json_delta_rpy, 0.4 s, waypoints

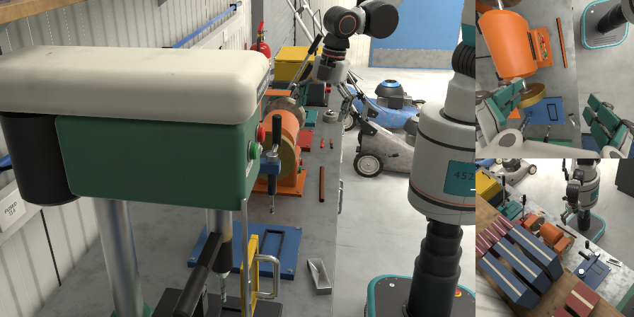R 275 -458 294, 4 -15 -99, 38 92 -13, 120. Camera 1524 -404 766, -87 -21 -44, -22 98 -3

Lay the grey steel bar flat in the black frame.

{"arm": {"position": {"x": 142.8, "y": 29.0, "z": -80.1}, "rotation": {"roll": -7.0, "pitch": -9.0, "yaw": -17.6}}}
